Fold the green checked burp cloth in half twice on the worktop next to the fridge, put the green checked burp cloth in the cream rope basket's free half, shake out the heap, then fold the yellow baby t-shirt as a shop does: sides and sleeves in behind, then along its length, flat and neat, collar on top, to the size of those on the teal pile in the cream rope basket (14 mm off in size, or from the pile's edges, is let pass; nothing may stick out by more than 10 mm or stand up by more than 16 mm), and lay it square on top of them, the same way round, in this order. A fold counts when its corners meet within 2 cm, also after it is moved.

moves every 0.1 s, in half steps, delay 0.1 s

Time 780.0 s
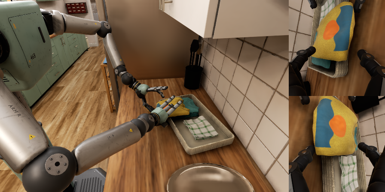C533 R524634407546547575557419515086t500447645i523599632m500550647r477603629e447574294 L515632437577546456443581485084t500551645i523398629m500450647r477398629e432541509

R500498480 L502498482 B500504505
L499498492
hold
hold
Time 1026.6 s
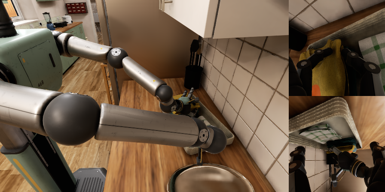C533 R549626362508571570401500512127t500425645i523602629m500574647r477603629e464544303 L566631422571547553515563424016t500518645i523400631m500484646r477399631e465559427

L496494498502500500500t500504500m500496500
L496496498t500502500i500498498m500498500
L496496500502502498500t500504500m500496500
L496496500t500502500m500498500
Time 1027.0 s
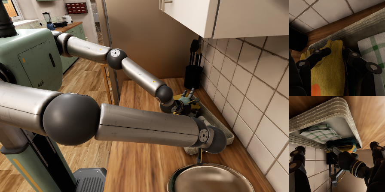C533 R549626362508571570401500512127t500425645i523602629m500574647r477603629e464544303 L566630421571546553515564425022t500521645i523402633m500481646r477398629e464560425

L498494500502500500500t500504500i500497498m500496500
L498494498t500502500i500495496m500498500
L493490495498500500500t500504500i500496496m500496500
L493484495496500500500t500502500i500497497m500499500
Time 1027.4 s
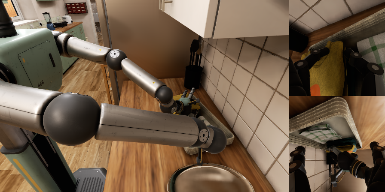C533 R549627362508571570401500512127t500425645i523602629m500574647r477603629e464544303 L566630420572545553515565425029t500524645i523399631m500477646r477397629e464560424

L494482497494498501500t500505500i500498498m500496500
L491484495492498501500i500497498
L488480499488498501500t500503500m500497500
L485474506484498502500t500501500i500497497e515474547
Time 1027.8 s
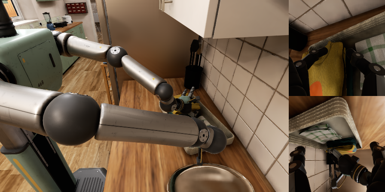C533 R549627362508571570401500512127t500425645i523602629m500574647r477603629e464544303 L565626418571548552515561422037t500528645i523399631m500474647r477397629e465557425

L483472510480498500500t500501500m500499500e516468557
L483474512478498500500i500499499m500499500e510470551
L483474508478498502500e509472547
L485474506480498504500
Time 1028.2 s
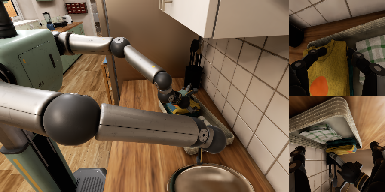C533 R549627362508571570401500512127t500425645i523602629m500574647r477603629e464544303 L562621419570556545516549414039t500529645i523397629m500473647r477397629e468549437

L490482505
hold
hold
hold
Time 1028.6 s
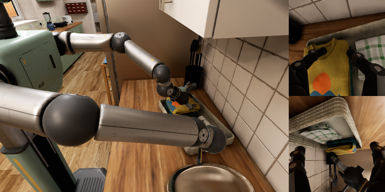C533 R549626362508571570401500512127t500425645i523602629m500574647r477603629e464544303 L561619420569559541516543411039t500529645i523397629m500472647r477397629e469545443

hold
L495496507496498500500t500502500m500498500
L493494511494498501500
L492490517492498501500
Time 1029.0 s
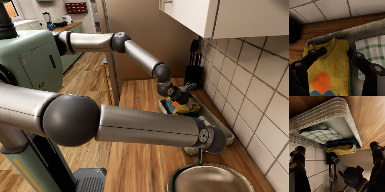C533 R549627362508571570401500512127t500425645i523602629m500574647r477603629e464544303 L561618420569560541516542411041t500530645i523397629m500472647r477397629e469545444

L488490523488498501500
L485488530484498504500
L484488536480498504500
L482488538478496504500
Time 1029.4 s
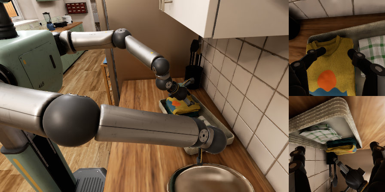C533 R549627362508571570401500512127t500425645i523602629m500574647r477603629e464544303 L559617425567565536517534407043t500531645i523397629m500471647r477397629e469543452

L480492540476496505500
L480492540476496505500
L480494540476496505500
L480496538476496505500
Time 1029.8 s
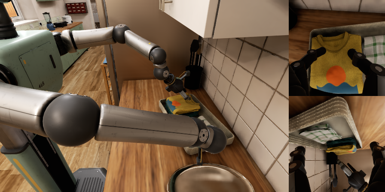C533 R549626362508571570401500512127t500425645i523602629m500574647r477603629e464544303 L555615433564572526519518403043t500531645i523397629m500471647r477397629e466540469

L478498541478498504500
L478502539480500502500
L476506541480500502500
L476512539478500500500
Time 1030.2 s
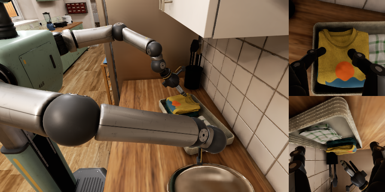C533 R549626362508571570401500512127t500425645i523602629m500574647r477603629e464544303 L551616441562577515520503402043t500531645i523397629m500470647r477397629e461540485

L476514539480500500500
L476518539482500500500
L477518533482500500500
L481516528484500502500
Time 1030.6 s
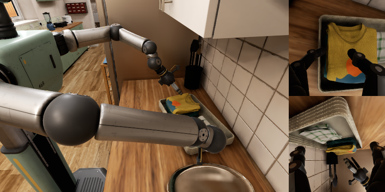C533 R549626362508571570401500512127t500425645i523602629m500574647r477603629e464544303 L546620450562579503520488403043t500531645i523397629m500470647r477397629e453543499

L484514522488500501500
L487510513492502499500
L491504509
L496500504498500500500
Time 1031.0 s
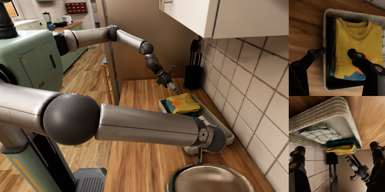C533 R549626362508571570401500512127t500425645i523602629m500574647r477603629e464545303 L544622454562579496519480404043t500531645i523397629m500470647r477397629e447546507

hold
hold
hold
hold
hold
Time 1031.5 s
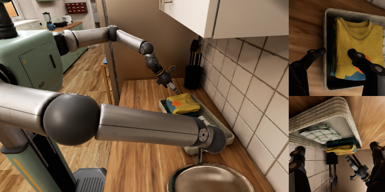C533 R549627362508571570401500512127t500425645i523602629m500574647r477603629e464545303 L544623454561579496519480404043t500531645i523397629m500470647r477397629e447546507

L498498496
hold
L498498496
hold
hold
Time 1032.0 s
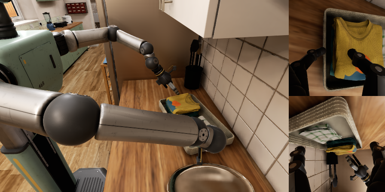C533 R549626362508571570401500512127t500425645i523602629m500574647r477603629e464545303 L544623454561579496519480404043t500531645i523397629m500470647r477397629e447546507

hold
L498500500t500499500m500501500
L498504500
L498508500t500498500m500503500
L498508498t500499500m500501500
